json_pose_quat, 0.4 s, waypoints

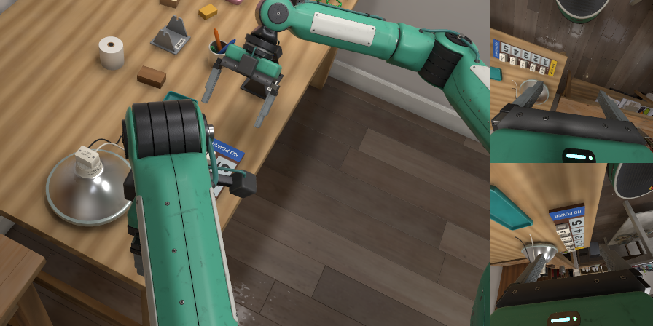R 633 -395 132, 12 70 -71, -99 17 0, 110. L 632 4 326, 0 0 -100, 0 100 0, 110. Camera 517 323 985, 5 -57 -82, -95 -28 14
{"right": {"position": [0.633, -0.395, 0.132], "rotation": [0.292, -0.595, 0.707, 0.246], "gripper": 0.110}, "left": {"position": [0.632, 0.004, 0.326], "rotation": [0.001, 0.000, -1.000, -0.001], "gripper": 0.110}}

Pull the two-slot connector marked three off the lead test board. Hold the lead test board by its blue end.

{"right": {"position": [0.632, -0.395, 0.132]}, "left": {"position": [0.633, 0.001, 0.322], "rotation": [-0.005, -0.003, -1.000, 0.001]}}
